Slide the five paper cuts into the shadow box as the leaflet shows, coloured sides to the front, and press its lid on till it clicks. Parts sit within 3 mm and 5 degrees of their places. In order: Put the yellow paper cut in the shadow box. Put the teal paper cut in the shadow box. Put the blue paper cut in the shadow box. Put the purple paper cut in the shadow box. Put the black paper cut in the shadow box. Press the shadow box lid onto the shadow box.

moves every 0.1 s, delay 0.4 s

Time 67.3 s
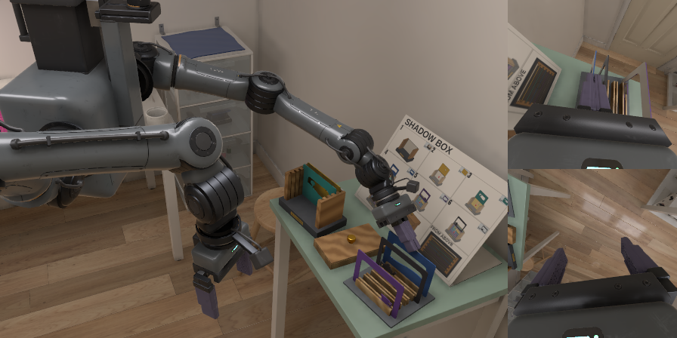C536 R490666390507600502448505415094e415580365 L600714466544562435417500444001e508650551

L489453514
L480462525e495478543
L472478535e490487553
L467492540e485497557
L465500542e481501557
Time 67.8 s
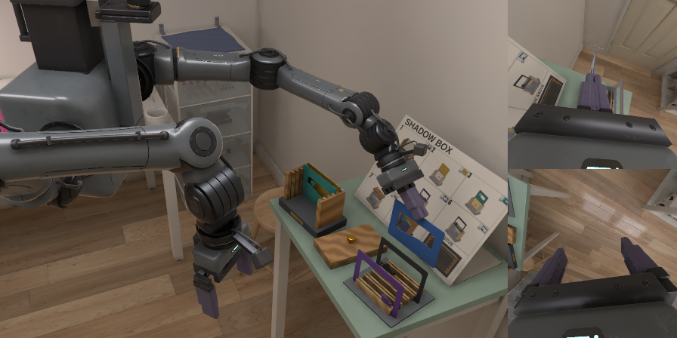C536 R490666390507600502448505415094e415580365 L599689468544562435417500444001e509639558

L465504543e477501553
L465503543
L465503543
L465504543500501500500
L465505543
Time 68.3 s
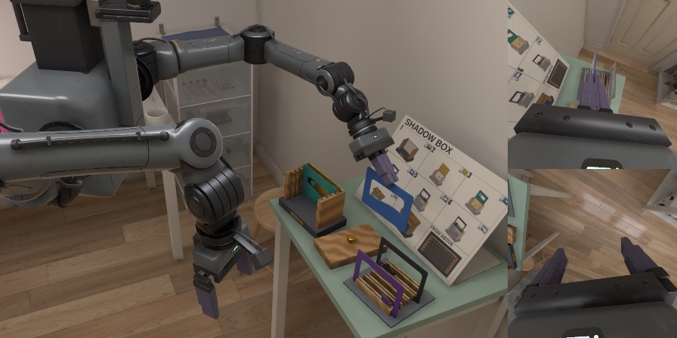C536 R490666390507600502448505415094e415580365 L581681490544562435417501444001e499633591

L465504543500501501500
L466503542
L467503541
L469503537
L476503529
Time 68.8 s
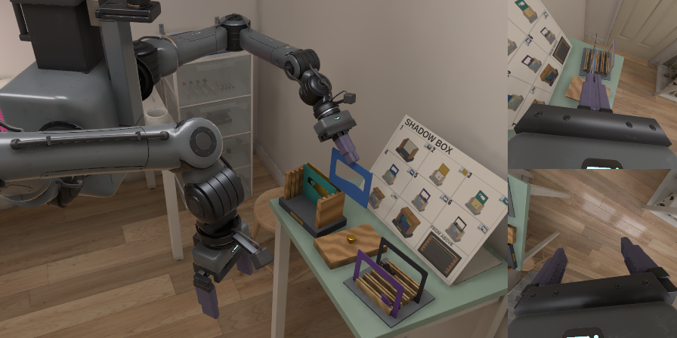C536 R490666390507600502448505415094e415580365 L563682512544562435417501444001e485634611

L484502520
L492501510
L498501503500501500500
L500501500
hold
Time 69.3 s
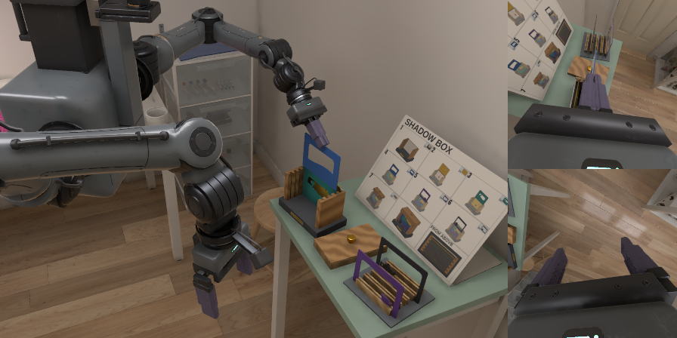C536 R490666390507600502448505415094e415580365 L547683532544562435417500445001e461634628

L500501500
L500508501
L500515501
L500516500
L500515500
L500516500
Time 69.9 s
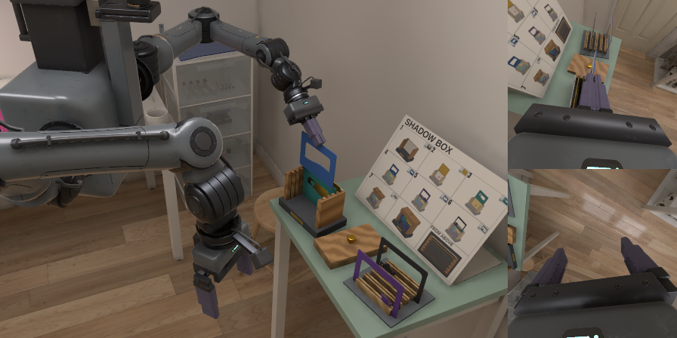C536 R490666390507600502448505415094e415580365 L546683532543562434416500445001e460635629

L500519500
L500526500
L500533500
L500536500
L500535500e507506496
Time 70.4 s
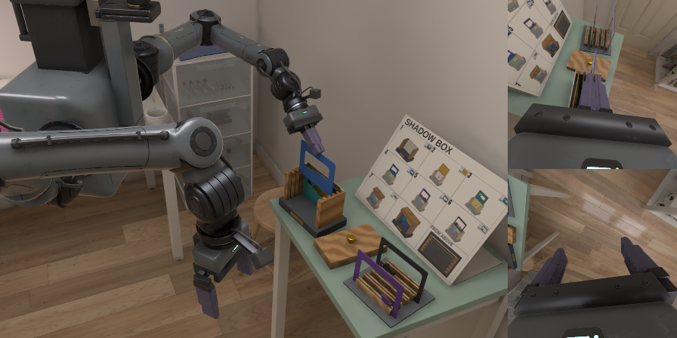C536 R490666390507600502448505415094e415580365 L546693533543562434416500445001e461637628

L500526500
L500516500500500500510
L500509500500500500507
L500503500
hold
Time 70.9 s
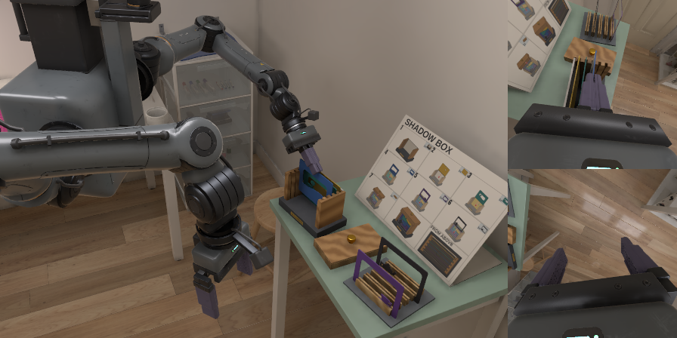C536 R490666390507600502448505415094e415580365 L546710532543562434416500445001e464641626

L500500500
hold
hold
hold
hold
